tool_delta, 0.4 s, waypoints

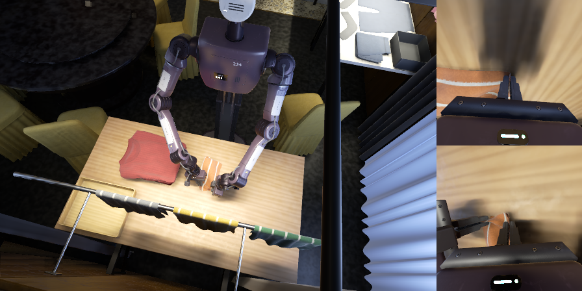R -45 1426 467, 24 94 -23, -94 29 19, 3. L 33 1449 442, -30 95 7, -21 0 -98, 4. Base. Camera 2265, 4 89 45, 100 -4 0

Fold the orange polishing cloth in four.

R500500500500500500503 L502503503500500500502 B500500500
